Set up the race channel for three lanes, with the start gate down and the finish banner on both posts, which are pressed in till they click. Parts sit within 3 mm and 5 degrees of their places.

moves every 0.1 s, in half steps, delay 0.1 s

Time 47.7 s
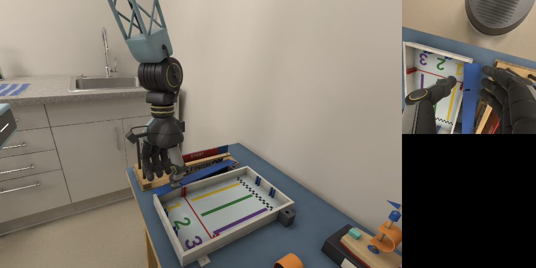C525 R483589363505599488436512576055t500460675i530537678m500538678r470537678e439416338

R498518500502500500500
R496536499
R498544498502500500500
R500536500
R500526500
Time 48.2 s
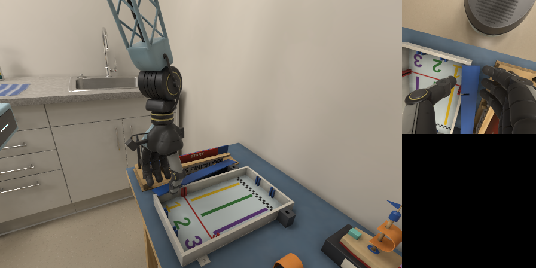C525 R482595363504599489436511576055t500460675i530537678m500538678r470537678e443420341

R500518500t500501500i500498500m500498500r500498500
Rt500504500i500495500m500495500r500495500
Rm500495500r500495500
Rt500504500i500495500m500495500r500495500
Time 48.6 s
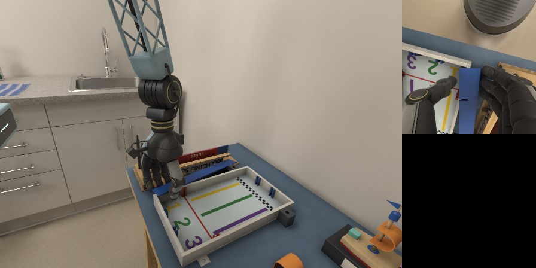C525 R482599363505599489436511576052t500461675i530535678m500536678r470536678e445422343

Rt500504500i500495500m500495500r500495500
Rt500504500m500496500
R500500500t500504500
hold
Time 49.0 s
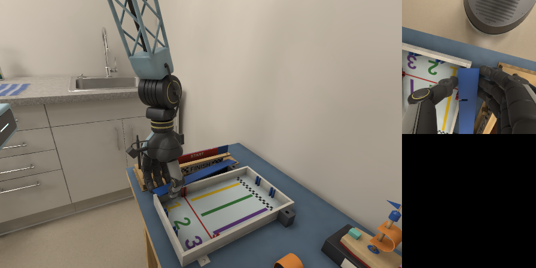C525 R482599363505599489436511576042t500465676i530530678m500530678r470530678e445422343

Rt500509498i500495499m500495499r500495499
Rt500515496i500492498m500492498r500491498
Rt500513496m500493498r500492498
Ri500492498m500492498r500492498
Rt500509498i500496499m500495499r500495499
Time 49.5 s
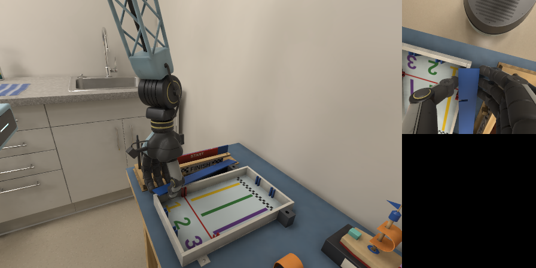C525 R482599363505599489436511576034t500470675i530527678m500527677r470527678e445422343

Rt500493503i500506501m500505501r500505501
Rt500491504m500506502
Rt500491503
Rt500497501i500502501
